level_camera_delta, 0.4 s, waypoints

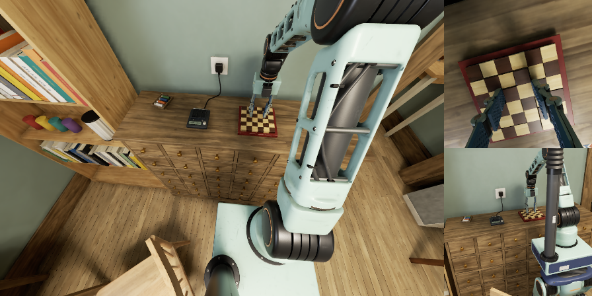R 172 499 523, 0 100 1, 100 0 -9, 50. Base. Head 6 57. Camera 547, 0 84 54, 100 0 0

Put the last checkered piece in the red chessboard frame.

R500500500499500501540 B500501501
